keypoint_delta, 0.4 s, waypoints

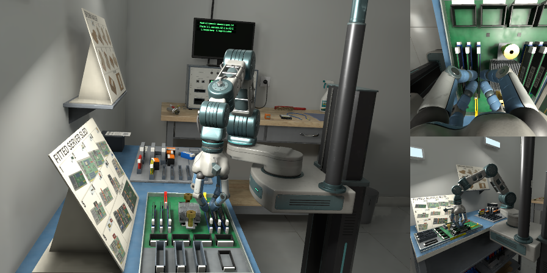R 39 425 996, 1 100 0, -78 1 63, 15, tips 0 -16 156, 17 0 157, 0 17 157, -16 0 157. Base. Camera 486, 1 22 97, 100 -7 0

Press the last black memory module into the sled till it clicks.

R500496500497500502504500497t500502501i497500501m500497501r502500501 B500500500
